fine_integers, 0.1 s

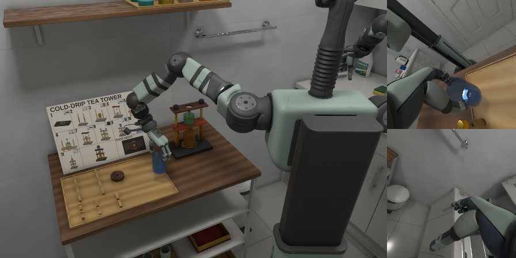R 419 -236 428, 0 0 -100, 100 0 0, 81, tips 13 -10 103, 18 89 104, 3 90 105, -11 90 102. L 247 508 131, 0 1 -100, 55 84 0, 51, tips 13 -7 105, 20 -71 105, 5 -70 105, -8 -34 50. Base. Camera -768 360 879, 85 1 -52, 1 -100 0
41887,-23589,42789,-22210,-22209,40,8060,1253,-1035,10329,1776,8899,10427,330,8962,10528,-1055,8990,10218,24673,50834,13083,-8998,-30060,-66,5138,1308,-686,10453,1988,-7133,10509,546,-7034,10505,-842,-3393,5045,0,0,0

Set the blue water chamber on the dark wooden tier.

41829,-23658,42792,-22208,-22210,6,8060,1251,-1032,10330,1776,8896,10428,329,8961,10529,-1056,8988,10219,25977,48807,18803,-5402,-30910,-178,3637,1381,-2452,10272,1906,-6257,10449,547,-6061,10323,-842,-3493,4845,-1,-7,0
